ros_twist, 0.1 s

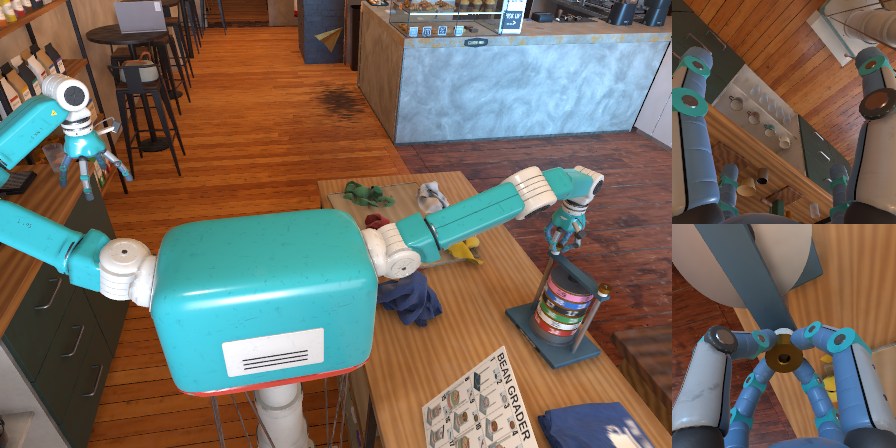R 156 -830 283, 0 1 -100, 90 45 1, 20, tips 0 -16 121, 17 0 121, 0 17 121, -17 0 121. L 332 375 522, 0 0 -100, 0 -100 0, 126, tips 0 73 123, 73 0 123, 0 -73 123, -73 0 123. Base. Camera -685 9 1073, 79 -17 -59, -20 -98 2

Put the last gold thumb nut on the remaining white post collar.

right_twist: {linear: {x: 0.000, y: 0.000, z: 0.000}, angular: {x: -0.01, y: 0.01, z: -1.86}}
right_gripper: {position: 0.005}
right_thumb: {thumb_x: 0.000, thumb_y: 0.000, thumb_z: 0.000}
right_index: {index_x: 0.000, index_y: 0.000, index_z: 0.000}
right_middle: {middle_x: 0.000, middle_y: -0.001, middle_z: 0.010}
right_ring: {ring_x: 0.000, ring_y: 0.000, ring_z: 0.000}
left_twist: {linear: {x: 0.000, y: 0.000, z: 0.000}, angular: {x: 0.00, y: 0.00, z: 0.00}}
left_gripper: {position: 0.126}
left_thumb: {thumb_x: 0.000, thumb_y: 0.000, thumb_z: 0.000}
left_index: {index_x: 0.000, index_y: 0.000, index_z: 0.000}
left_middle: {middle_x: 0.000, middle_y: 0.000, middle_z: 0.000}
left_ring: {ring_x: 0.000, ring_y: 0.000, ring_z: 0.000}
cmd_vel: {linear: {x: 0.000, y: 0.000}, angular: {z: 0.00}}
